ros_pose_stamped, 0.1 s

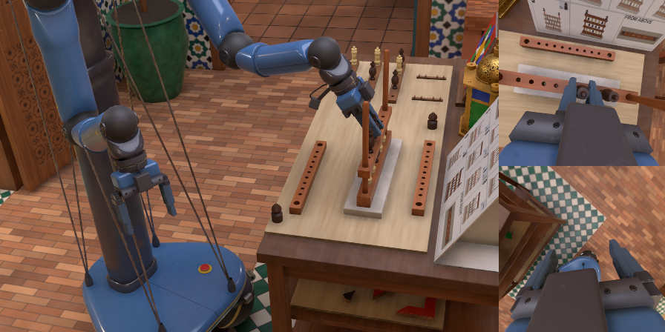R 417 -358 967, 27 -11 -96, -39 -92 0, 94. L 724 120 1018, 52 14 -84, 26 -97 0, 21. Base. Camera 1334 -1190 1890, -50 66 -55, 83 56 -8
right_pose: {position: {x: 0.4168, y: -0.3582, z: 0.9674}, orientation: {x: 0.969, y: -0.199, z: 0.145, w: 0.029}}
right_gripper: {position: 0.0940}
left_pose: {position: {x: 0.7237, y: 0.1198, z: 1.0176}, orientation: {x: -0.952, y: -0.127, z: -0.278, w: 0.036}}
left_gripper: {position: 0.0212}
base: {forward: 0.0000, left: 0.0000, turn_left: 0.000}

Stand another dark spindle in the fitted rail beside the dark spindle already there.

right_pose: {position: {x: 0.4165, y: -0.3580, z: 0.9676}, orientation: {x: 0.969, y: -0.199, z: 0.145, w: 0.029}}
left_pose: {position: {x: 0.7240, y: 0.1197, z: 1.0087}, orientation: {x: -0.953, y: -0.126, z: -0.274, w: 0.036}}
left_gripper: {position: 0.0000}
base: {forward: -0.0001, left: 0.0001, turn_left: 0.000}
